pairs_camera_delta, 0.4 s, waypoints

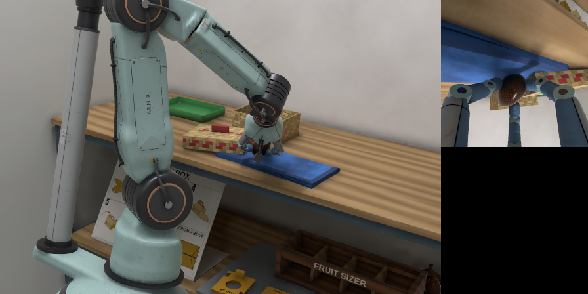R 101 -6 1440, -2 42 91, -76 -60 26, 40, tips 0 -29 146, 23 14 146, -24 14 145. Base. Camera 536, 4 -94 -34

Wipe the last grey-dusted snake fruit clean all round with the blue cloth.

position x=+4 y=+9 z=+1 rotation rx=+0.0 ry=-0.2 rz=+0.2 grip=-15 thumb thumb_x=+0 thumb_y=+10 thumb_z=-4 index index_x=-12 index_y=-9 index_z=-6 middle middle_x=+11 middle_y=-7 middle_z=-4 | base forward=+0 left=+0 turn_left=+0.0
